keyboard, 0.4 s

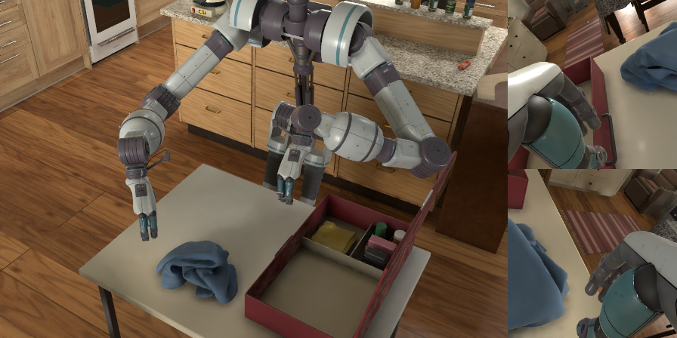R -309 1196 1272, 1 100 1, 19 1 -98, 34, tips 22 31 154, 30 85 155, 5 86 155. L 121 1139 1377, 1 100 1, 29 -1 96, 25, tips 21 -35 153, 30 -80 155, 6 -81 155. Base. Camera 1360, 1 60 80, 100 -1 0

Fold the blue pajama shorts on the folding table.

R> d36 f29 s56 q9
